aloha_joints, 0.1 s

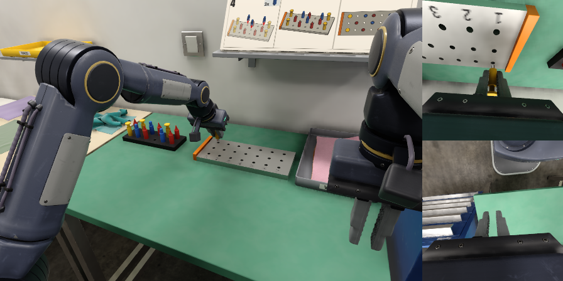R joints 14 -15 21 108 -14 88 7, 285 -254 172, 0 0 -100, 0 100 0, 13. L joints -35 47 -38 76 5 32 4, 678 136 51, 57 0 -82, 0 100 0, 15. Torso joints 390. Base. Camera 4 -190 451, 77 40 -49, 43 -90 -7
[-0.605, 0.812, -0.667, 1.324, 0.080, 0.554, 0.075, 0.13, 0.247, -0.267, 0.374, 1.889, -0.249, 1.542, 0.127, 0.12, 0.390, 0.000, 0.000, 0.000]

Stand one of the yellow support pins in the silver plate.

[-0.605, 0.815, -0.666, 1.325, 0.081, 0.550, 0.077, 0.00, 0.247, -0.267, 0.373, 1.890, -0.249, 1.541, 0.128, 0.12, 0.390, 0.000, 0.000, 0.000]
